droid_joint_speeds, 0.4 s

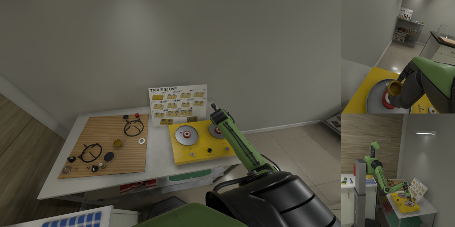R joints 3 40 105 -103 112, 435 -478 981, 30 -8 -95, -27 -96 -1, 23, tips 15 20 124, 15 71 126, 6 45 62, -10 43 56. Torso joints 830. Base. Head -18 48. Camera 125 -25 1583, 64 -21 -74, -31 -95 0

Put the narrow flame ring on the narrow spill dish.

[-0.12, 0.00, -0.05, 0.33, -0.14, 0.92, 0.000, 0.000, 0.000, 0.000, 0.000, 0.000, 0.000, 0.000, 0.000, 0.000, 0.000, 0.000, 0.000, 0.000, 0.000, 0.000, 0.00, 0.00]
